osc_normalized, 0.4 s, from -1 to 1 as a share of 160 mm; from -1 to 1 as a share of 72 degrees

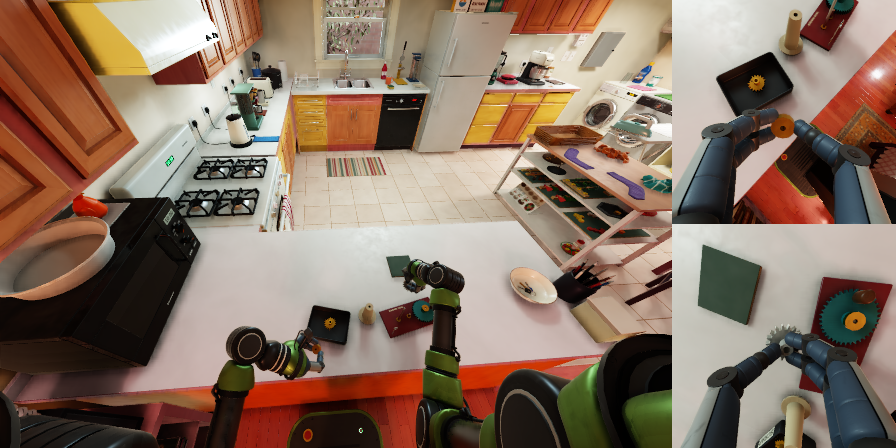R 546 -312 1025, 19 -4 -98, -89 -44 -16, 3, tips 0 -11 145, 12 10 147, -12 8 147. L 321 50 1079, 36 -45 -82, -76 -65 2, 15, tips 0 18 144, 12 -14 145, -12 -15 145. Base. Camera 126 10 1809, 69 -5 -72, -6 -100 1

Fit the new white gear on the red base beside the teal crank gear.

[-0.394, 0.041, -0.132, 0.031, 0.123, -0.003, 1.00, 0.000, 0.000, 0.000, 0.000, 0.000, 0.000, 0.000, 0.000, 0.000, 0.002, 0.000, -0.001, 0.000, 0.000, 0.000, 1.00, 0.000, 0.000, 0.000, 0.000, 0.000, 0.000, 0.000, 0.000, 0.000, 0.000, 0.000, 0.000]
